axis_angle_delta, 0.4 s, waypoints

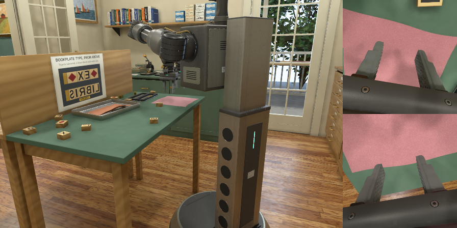R 577 -165 87, 0 0 -100, 87 49 0, 49. L 484 0 88, 0 0 -100, 87 49 0, 49. Base. Camera -791 867 384, 79 -55 -28, -57 -82 -1

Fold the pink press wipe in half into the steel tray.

right position: 0.1 -0.1 -7.5; rotation: 0.36 -0.93 0.01 0.1
left position: 0.1 -0.1 -7.5; rotation: -0.52 -0.11 -0.85 0.2
base: 0.0 0.0 0.0
